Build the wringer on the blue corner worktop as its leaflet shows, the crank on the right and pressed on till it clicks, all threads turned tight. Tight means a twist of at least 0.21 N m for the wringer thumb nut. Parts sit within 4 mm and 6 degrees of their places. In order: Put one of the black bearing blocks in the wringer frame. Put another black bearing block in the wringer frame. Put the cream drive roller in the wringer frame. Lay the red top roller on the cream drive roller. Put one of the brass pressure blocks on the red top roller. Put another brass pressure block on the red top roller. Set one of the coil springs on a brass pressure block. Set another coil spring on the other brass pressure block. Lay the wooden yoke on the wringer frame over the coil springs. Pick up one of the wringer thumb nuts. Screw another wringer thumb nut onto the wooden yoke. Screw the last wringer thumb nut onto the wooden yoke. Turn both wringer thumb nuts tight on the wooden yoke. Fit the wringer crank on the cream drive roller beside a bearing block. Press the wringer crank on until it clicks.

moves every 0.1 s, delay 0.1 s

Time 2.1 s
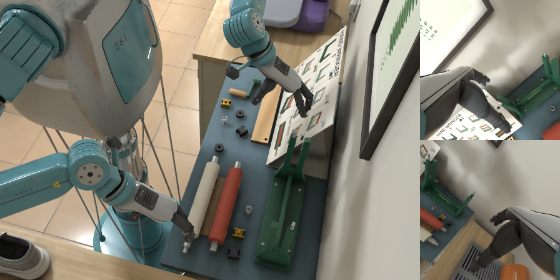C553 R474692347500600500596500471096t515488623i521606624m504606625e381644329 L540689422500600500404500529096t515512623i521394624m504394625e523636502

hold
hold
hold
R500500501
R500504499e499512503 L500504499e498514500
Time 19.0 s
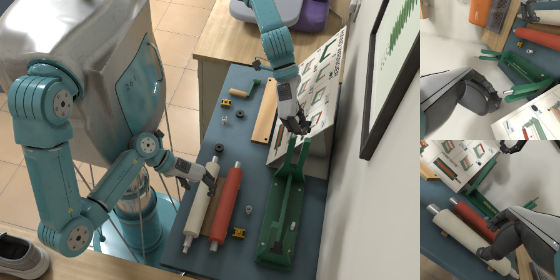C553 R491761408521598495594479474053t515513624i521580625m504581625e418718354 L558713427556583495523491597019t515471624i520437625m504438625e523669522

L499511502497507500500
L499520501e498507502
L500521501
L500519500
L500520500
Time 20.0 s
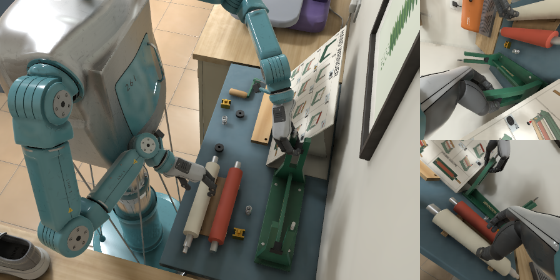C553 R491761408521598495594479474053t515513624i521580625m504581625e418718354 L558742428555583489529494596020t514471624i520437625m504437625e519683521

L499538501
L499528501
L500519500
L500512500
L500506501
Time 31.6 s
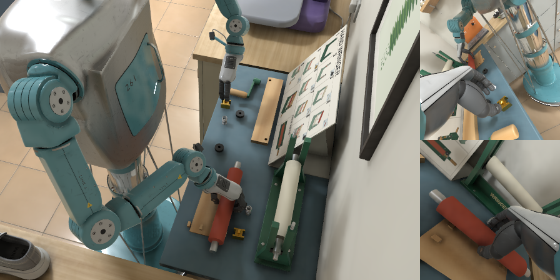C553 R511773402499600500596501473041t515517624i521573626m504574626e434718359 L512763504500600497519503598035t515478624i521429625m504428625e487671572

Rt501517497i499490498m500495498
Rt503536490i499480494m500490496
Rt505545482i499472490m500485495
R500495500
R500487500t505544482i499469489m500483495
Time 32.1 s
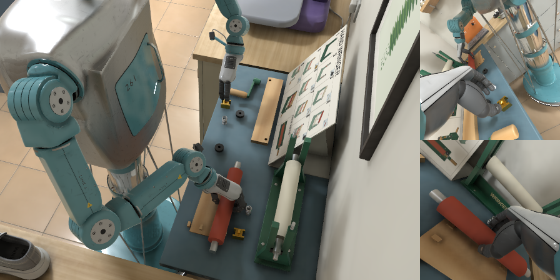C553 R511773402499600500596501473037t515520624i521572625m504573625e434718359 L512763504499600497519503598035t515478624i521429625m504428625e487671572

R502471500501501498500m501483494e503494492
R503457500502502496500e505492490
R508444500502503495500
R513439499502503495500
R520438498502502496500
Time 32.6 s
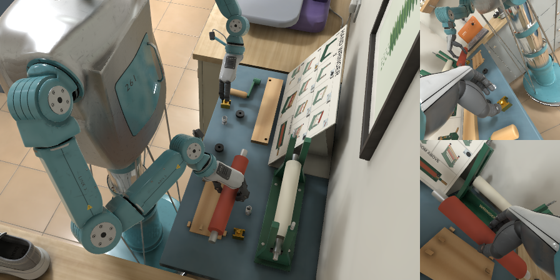C553 R514750402506600503595495469037t516520624i519572625m504572625e437714355 L512763504500600497519503598035t515478624i521429625m504428625e487671572

R525441497502501497500e532487500
R530442495501501499500e539482501
R533444493499500501500e542478504
R537448492498498503500t503544481e544473506
R540453490497497504500e543469507 L500500501
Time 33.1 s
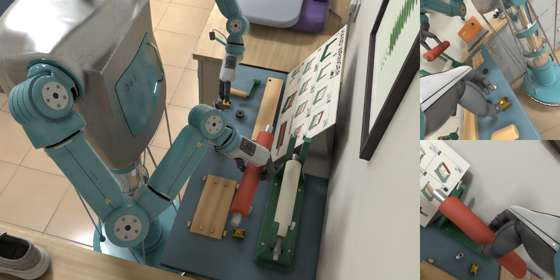C553 R531721399506600503595495469037t515520624i519572625m504572625e458704357 L513763504500600497519503598035t515478624i521429625m504428625e487671572

R545465490497497504500e538470509
R546480491498498504500e531474511
R537498494499499502500e519484510
R524508497
R511508499
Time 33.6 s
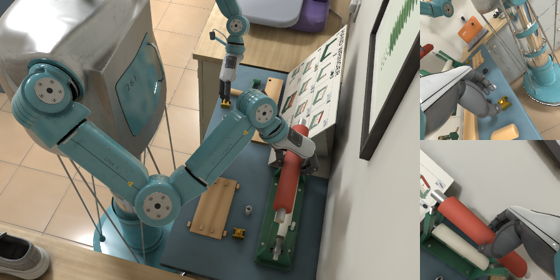C553 R551713395500600501596500473037t515520624i519572625m504572625e472693362 L513763504499600497519503598035t515478624i521429625m504428625e487671572

R503503500
hold
R500499500500500500500
R500499500
hold
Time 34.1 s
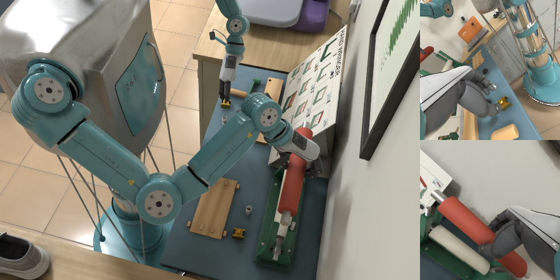C553 R552714395500600501596500473037t515520624i519572625m504572625e472693362 L513763504499600497519503598035t515478624i521429625m504428625e487671572

R499500500
R499505501500498501500
R499512501500497502500
R500516501
R500517500
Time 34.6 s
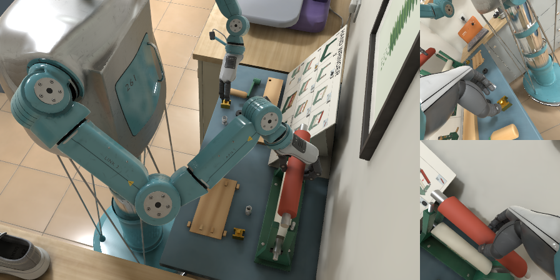C553 R552719395498600501597502475037t515520624i519572625m504572625e471695363 L513763504499600497519503598035t515478624i521429625m504428625e487671572

R500518501
R499521500
R500526500500500500500
R500531500
R500527501
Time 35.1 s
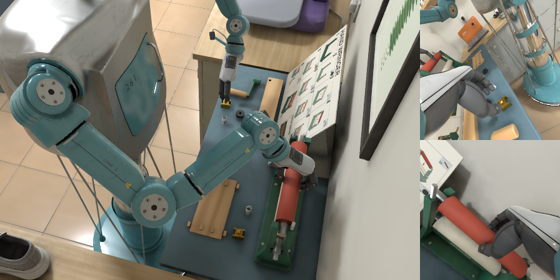C553 R552733395498600501597502475037t515520624i519572625m504572625e467700364 L513763504500600497519503598035t515478624i521429625m504428625e487671572

R500520501
R500513501
R499509500
hold
R500500500
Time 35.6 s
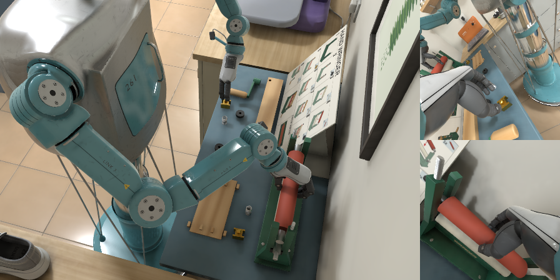C553 R552741395498600501597502475037t515520624i519572625m504572625e465703365 L513763504499600497519503598035t515478624i521429625m504428625e487671572

Rt503544481m500484494
R500498500
R499499500t501534488i501476493m500487496 L500502500
Rt500512498i501492499m501496499 L499510499
R500499500t501500500i500501500m501500500 L499519499
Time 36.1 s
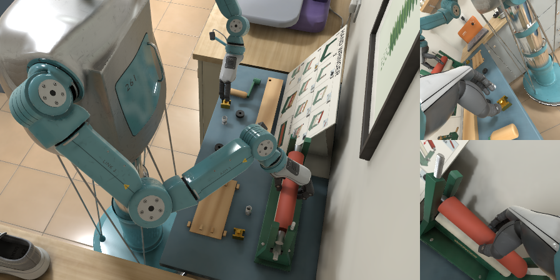C553 R551741395499600501597502475038t514520624i520573626m503573626e465703365 L513765504500600497519503598035t515478624i521429625m504428625e487672571

Rt500499500i499501500m501501500 L499523499500499500500
Rt500499500i499501500m500502500 L500522499500499500500
Rt500499500i500502500m500502500 L499517499
R499498500t500494500i500505500m500505500 L499512499
R495487501t501491500i501511500m500510500 L500506500
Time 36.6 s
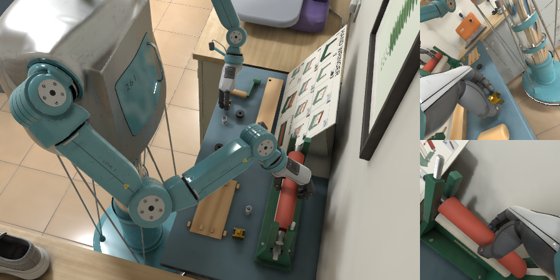C553 R552740395499600501597502475045t514516624i519576626m504576626e465703365 L512775503499600497518503598035t515478624i521429625m504428625e489678568

R491476502t501493500i502508500m500507500e502494492
R490473502t500497500i502503500
R491476502 L500500500
R495486501t500501500
hold
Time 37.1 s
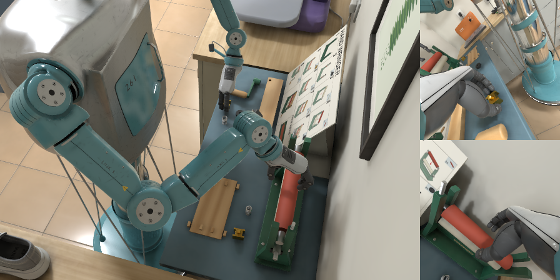C553 R547729396499600501597501475059t515510624i521583626m504583626e466700362 L512776503499600497518503598035t515478624i521429625m504428625e489679568

hold
R500500500
Rt500503500i500498500m500497500 Lt500497500i500503500m500503500
Rt500508500i500493500m500491500 Lt500495500i500505500m500505500
Rt500507500i500492500m500492500 Li500505500m500505500
Rt500505499i500497499m500498499 Lt500496500i500505500m500505500
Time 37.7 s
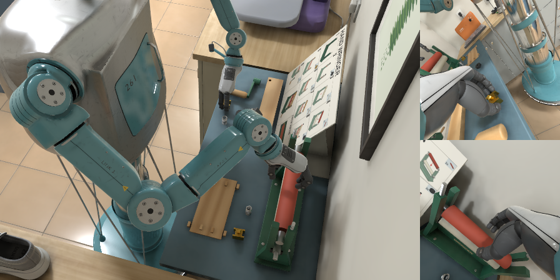C553 R547729396498600501597502475045t515516625i521577626m504576626e466700362 L512776503499600497518503598027t515474624i521433625m504432625e489679568

Rt500501500i500498500m500497500 Lt500496500i500505500m500505500
Rt500503500i500496500m500496500 Lt500501500i500505500m500505500
Rt500503500 Lt501500500i500501500m500501500
Rt500503500 Lt501492498i500505498m500502498
Rt501511499i500493499m500496499 Lt501483496i499508497m500503498
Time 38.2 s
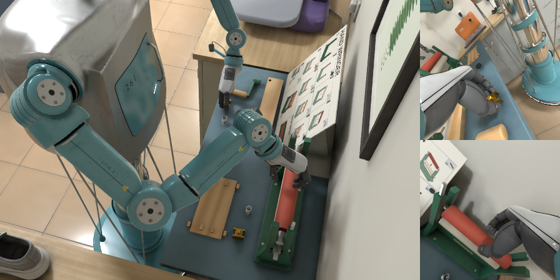C553 R547729396498600501597502475037t515520624i521573626m504572626e466700362 L512776503499600497518503598022t515474624i521437625m504436625e489679568

Rt500501500i500498500m500499500 Lt502479494i499512496m501506498
R499499500500499500500i500501500m500501500 L500499500
R493494499500493499500 L500494500i500513496m500507498
R487490497501487497500 L501486499
R484491494501481495500 L503472494
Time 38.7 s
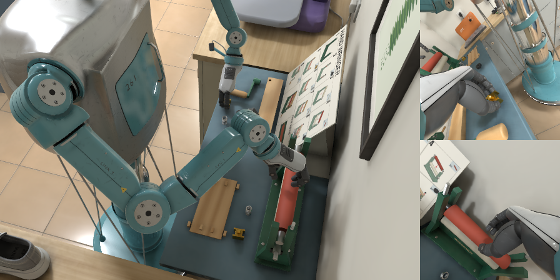C553 R545727396501600501599500485035t515522624i521572625m504572625e463700358 L512773503499600497518503598020t515471624i522437625m504437625e489677569

R482493493501476495500 L508459487499499500500
R482497492500473496500 L517455475499498499500e508484500
R482502492499473496500 L525456464498498499500
R483506491499473497500 L529458458498499499500
R482510490500473498500 L531460457499499499500
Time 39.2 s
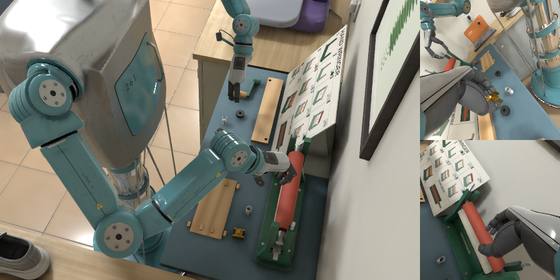C553 R535726392508600502594492532035t515522624i521572625m504572625e450698344 L522751489501600495516505599020t515472624i522437625m504437625e494671567

R482513490499472499500 L532460457499500499500
R482517489499472499500 L532460457499500499500
R482522489499473500500 L533460457499501499500e531495470
R482528488498473501500 L532460457500502499500
R482535488498472501500 L532460457500502500500
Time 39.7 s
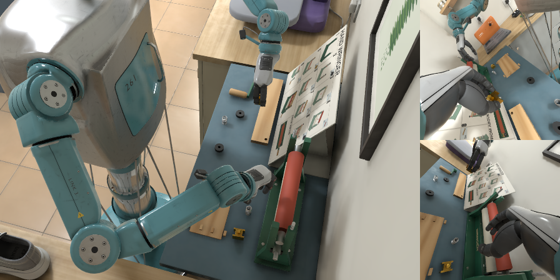C553 R525736386508600504566492575035t515522624i521572625m504572625e443695336 L540729465503600494517506598020t515472624i522437625m504437625e510670552

R483540487499473502500 L532461457500503501500
R486546488499474502500 L532463455501504501500
R491547490499475502500 L531466452501504500500
R495540494499480502500 L528475449501504500500
R498529496499487502500 L524485450501504500500
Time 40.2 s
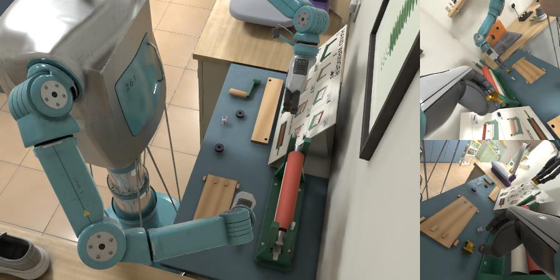C553 R519759381502600505527495596035t515522624i521572625m504572625e446699342 L556711440500600495524505597020t515472624i522437625m504437625e524665523

R499515498499493501500 L514499459501503500500
L506508471501502500500
L502508486
Le501497496
hold
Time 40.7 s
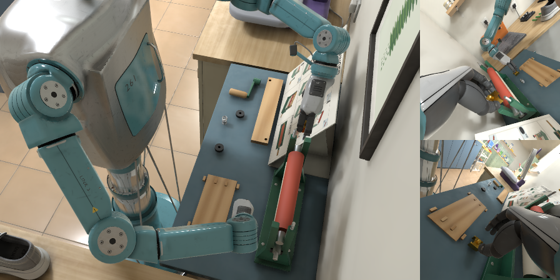C553 R519763380501600504521496598035t515522624i521572625m504572625e449700344 L560712427499600497527503596020t515472624i522437625m504437625e525665506

hold
L500511500
L500522500499499499500
L499523500
L499518501
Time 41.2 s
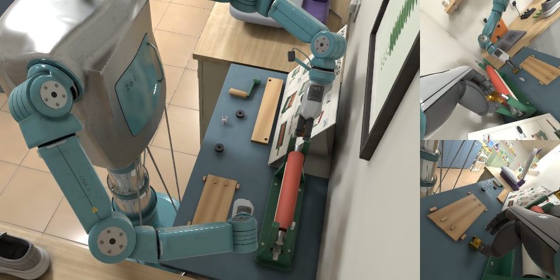C553 R519763380501600504521496598035t515522624i521572625m504572625e449700344 L560719427500600496526504596020t515472624i522437625m504437625e525668506

R500500500 L500519500
L500523500
L500525500
L500523500
L500517501
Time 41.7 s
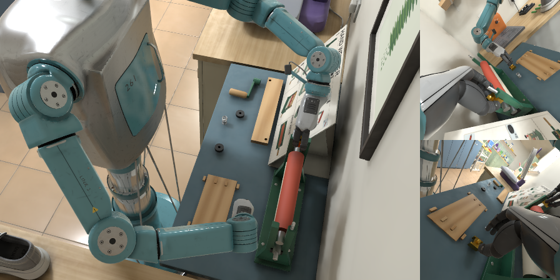C553 R519763380501600504521496598035t515522624i521572625m504572625e449700344 L560731427500600496526504596020t516472624i522437625m504437625e523674504

L500511500
hold
L500501500
hold
hold
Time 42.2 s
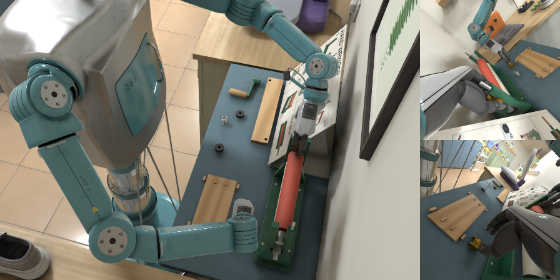C553 R519763380501600504521496598035t515522624i521572625m504572625e449700344 L560734427500600496526504596020t516471624i522437625m504437625e522676504

R500510500499500500500 Lt501483495i499511497
R499520500 L500500500t500492498i499505499m500503499
R499524501 Lt500501500i500499500m500499500
R500522500 L500499501t500501500
R500517501 L495491502t500501500i500498500m500498500
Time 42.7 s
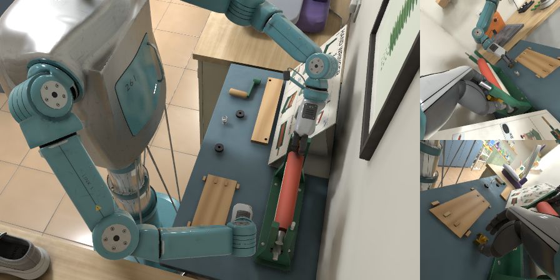C553 R518772381501600503521497598035t515522624i521572625m504572625e450703348 L560734427500600496526504596023t515473624i522436626m504435626e522676504

R500512500 L490482503t500502500i500498500m500498500e504489516
R500507501 L486476504t500504500i500495500m500495500
L484474505500500501500t500505500i500494500m500494500
L486477504
L490482502
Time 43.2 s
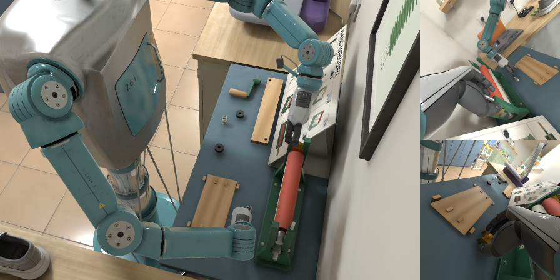C553 R518776381501600503521497598035t515522624i521572625m504572625e451704350 L553722429500600496526504596034t515478624i522429626m503429626e524670513

L494491501i499499500
L498497501
hold
hold
hold
Lt500503501i500495501m501504497
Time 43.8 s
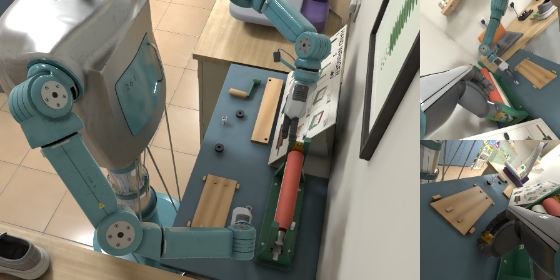C553 R518776381501600503521497598035t515522624i521572625m504572625e451704349 L551720430500600496526504596035t515478624i521429626m503428626e524669515

Lt500514502i498484502m501517486
Lt500525501i496473500m501524470
Lt500528498i495473497m502522457
Lt500520497m501511469
Lm501503482
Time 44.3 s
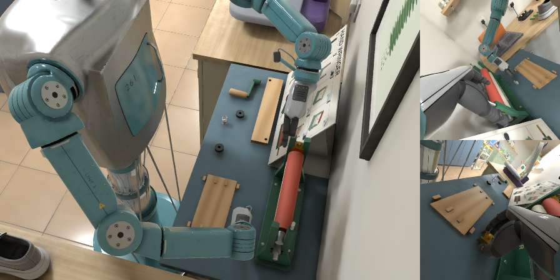C553 R518776381501600503521497598035t515522624i521572625m504572625e451704349 L551720430500600496526504596066t515508624i516398625m506457582e524669515

Lm501500493
hold
hold
Rt500504500i500496500m500496500 Lt500492501i500505501m500500499
Rt500505500i500495500m500495500 Lt500486501i500510501
Ri500495500m500495500 Lt500485501i500511500
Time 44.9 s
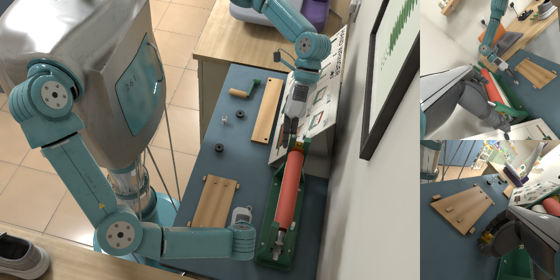C553 R518776381501600503521497598031t515523624i521570625m504570625e451704349 L551720430500600496526504596064t515507624i516401626m507457574e524669515

Rt500504500i500495500m500495500 Lt500487500i500507499
Rt500503500i500495500m500495500 Lt500487500i500508499
Rt500504500i500495500m500495500 Lt500486500i500512500
Rt500503499i500497499m500499499 Lt500488500i500512500
Rt501511497i500493498m500497498 Lt500490500i500512500
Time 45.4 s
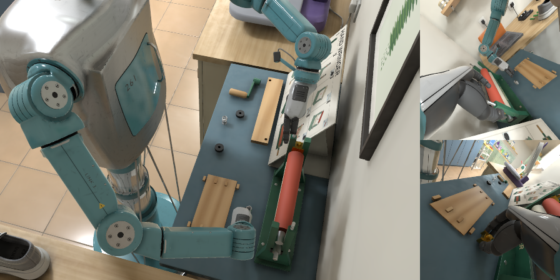C553 R519776381501600503521497598022t515527625i521564626m504564626e451704349 L551720430500600496526504596033t515485624i516418625m506457574e524669515

R500500499t501518494i500489496m501495497 Lt500501500i500502500
Rt501519494 Lt500495499i500507499m500500499
Ri499488496m500493498 Lt500499500i499503500m499500500
Rt502518495 Lt500497500i500504500
Lt500497500i500504500
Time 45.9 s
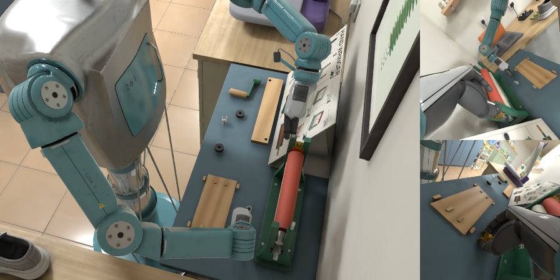C553 R518776381501600503521497598020t515529624i521563625m504564625e451704349 L551720430500600496526504596021t515478624i515428625m506457574e524669515

Lt500501500i500501500
Lt500497500i500503500m501500500
Lt501490498i501510498m501500498
R500498500 L498502502500501499500t500499500i499500500m500500501
R500494500 L491507510498503498500
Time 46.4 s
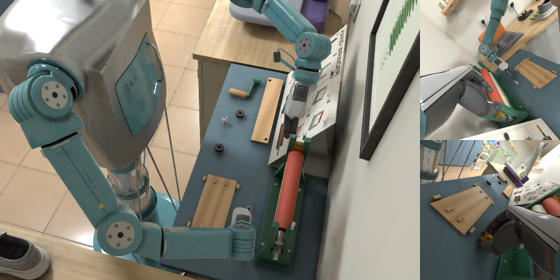C553 R518776381501600503521497598019t515529624i521563625m504564625e451704349 L551720430500600496526504596011t516472623i516435624m506457573e524669515

R500485500 L484514520497505496500i499495501
R499470499501501500500 L478520528496507494500
R498456497502501500500 L473523532495509493500i500499500
R497448493503501500500e491481477 L471525534495509493500e483510543
R498444490504502501500e493478477 L471525534496509493500e481507541
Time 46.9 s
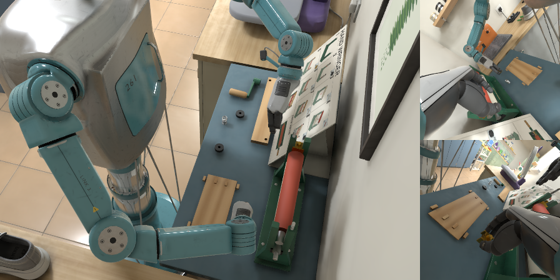C553 R518761380501600505522495597019t515529624i521563625m504564625e447698341 L541729442509599488538507592018t515476624i515430625m506457575e518675535

R500443488503502501500 L470525533496508493500e479507538
R504443487502502500500 L470526532497506492500
R509444485502502500500 L471527532500503493500
R515446484 L472527532502500495500
R524451483499501501500 L474527532503497498500
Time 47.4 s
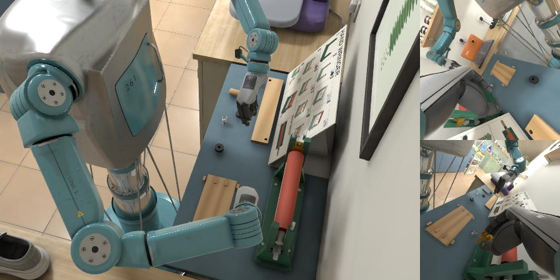C553 R520730373502600509526491596019t516529624i521563625m504564625e448687334 L526743460521596483548505587018t515476624i515430625m506457575e506678553

R532457482498501500500 L475527532504496499500
R537468483497501500500 L476526534503497500500
R537479485497500500500 L477523533
R531489488497500500500 L479520530
R522495492 L483516525
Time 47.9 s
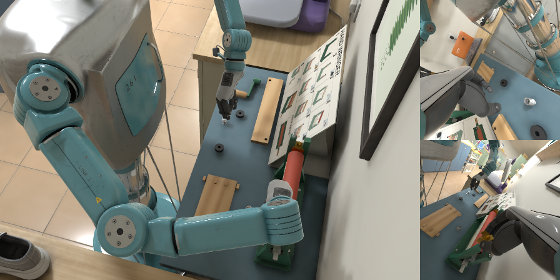C553 R538712364501600506527494596019t516529624i521563625m504564625e466675341 L513756478523597488544500590018t515476624i515430625m506457575e495676565

R510500496 L487512519
R503501499 L490508513
R500500499499500499500 L495504506501499500500
hold
R500500500 L500500500
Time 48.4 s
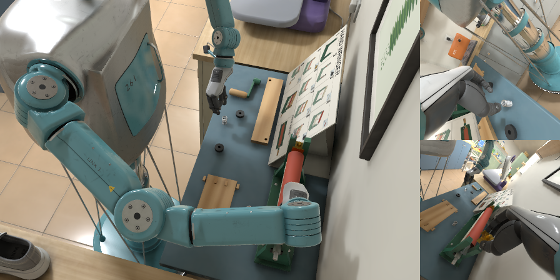C553 R541712362501600504527496596019t516529624i521563625m504564625e469674343 L508761485524597489544500590018t515476624i515430625m506457575e491675568

hold
R500503501
R500513501499500500500
R500522502499499501500
R500522501
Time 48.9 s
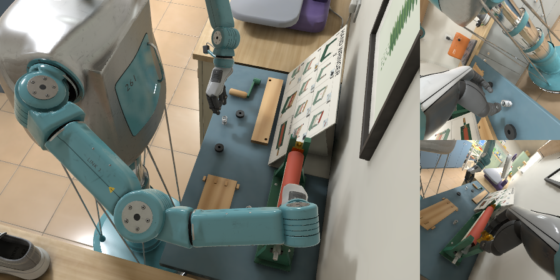C553 R541717362501600503526497596019t516529624i521563625m504564625e469676344 L508761485523597489543500590018t515476624i515430625m506457575e491675568

R500519501
R500520501t501519494
R500524500
R500524500
R500522500
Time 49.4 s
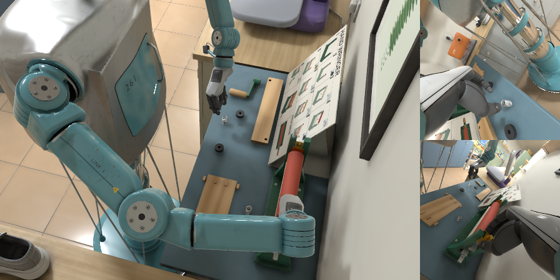C553 R542729363501600503526497597019t515529624i521563625m504564625e469680347 L508761485523597489543500590018t515476624i515430625m506457575e491675568

R500516500
R500510500
hold
R500501500499500500500
hold
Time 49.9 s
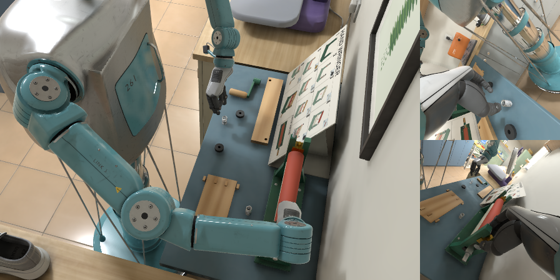C553 R542734363501600503526497597019t515529624i521563625m504564625e469682348 L508761485523597489543500590018t515476624i515430625m506457575e491675568

hold
R500501500t500512497i500492498m501496499 L502510499
Rt500503500i500498500m500499500 L505520497
Rt500499500i500501500m500501500 L505524497499501500500
R499499500t500499500i500502500m500502500 L505522497
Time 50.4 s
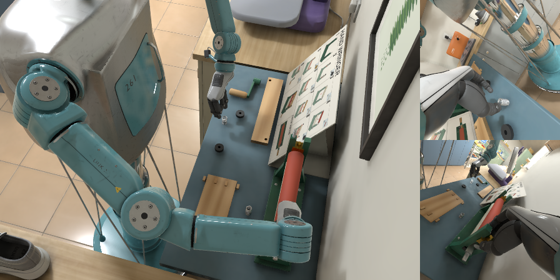C553 R542734363501600502526498597022t515527625i521564625m504564626e469682348 L509768484523597488544500590018t515476624i515430625m506457575e493679565

R495492502t500499500i500503500m500503500e493498491 L504518498500500500500e506508491
R490483503t500498500i500503500m500503500 L503512499
R486476504t500495500i500506500m500506500 L502506499
R484474504t500496500
R486476503
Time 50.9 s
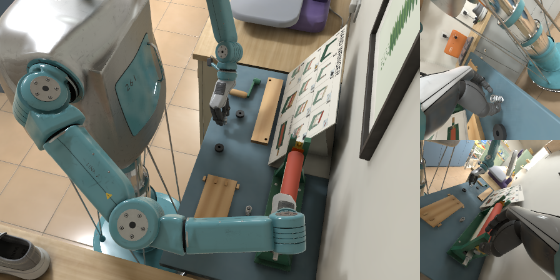C553 R536725364501600502526498597033t515523625i521570625m504570626e463681341 L511774483523597488544500590018t515476624i515430625m506457575e495682562

R490482503
R495490502i500501500
hold
hold
hold
Rt500499500i500502500m500500499
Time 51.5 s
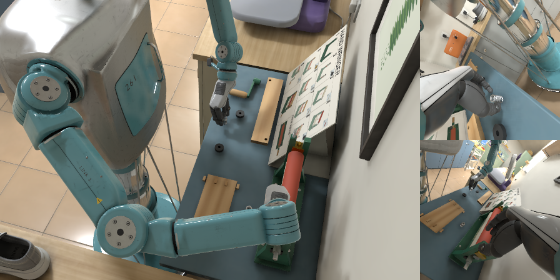C553 R533720365501600502526498597035t515522624i521572625m504572626e460680338 L511774484523597488544500590018t515476624i515430625m506457575e495682562

Rt500492501i499510502m500491495
Rt500480501i497522501m501480479
Rt500471499i495528498m502474461
Rt500474497i495522496m502483458
R499500500i497512497
Rm500498491
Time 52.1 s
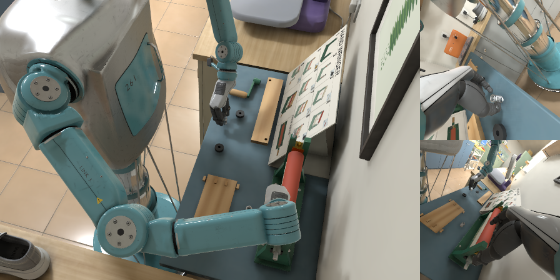C553 R533720365501600502526498597067t515492624i516603624m506544581e460680338 L511774484523597488544500590018t515476624i515430625m506457575e495682562

Rm500500497
hold
Rt500506502i500498501m500501498 Lt500499500i500502500
Rt500513502i500493502 Lt500495500i500505500
Rt500516501i500489501
Rt500512500i500488501 Lt500496500i500505500
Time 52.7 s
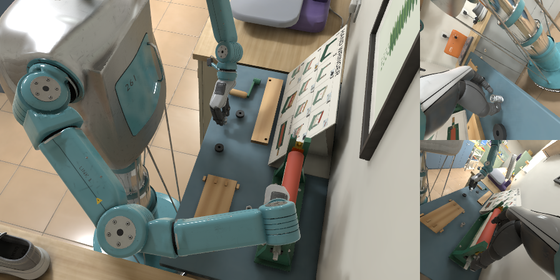C553 R533720365501600502526498597060t515497625i515600626m506544574e460680338 L511774484523597488544500590014t515474624i515433625m506457575e495682562

Rt500510499i500491499 Lt500496500i500505500
Rt500511500i500490500 Lt500496500i500505500
Rt500515500i500489500 Lt500496500i501505500
Rt500513500i500489500 Lt500496500i501506500
Rt500509500i500489500 Lt500498499i500503499m500500499
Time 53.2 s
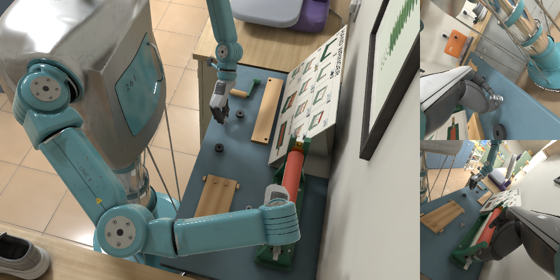C553 R533720365501600502526498597031t515517624i515582626m506544574e460680338 L511774484523597488544500590006t515469625i516439626m506457575e495682562

Rt500501500i500493500 Lt500494498i500506497m500500498
Rt500501500i500494500 Lt501490497i501509496m500500497
Rt501500500 Lm500500497
Rt500505499i500493499m500500498 Lt501490497m500500497
Rt500502500i499498500m501500500 Lt501493498i501505499m500500497
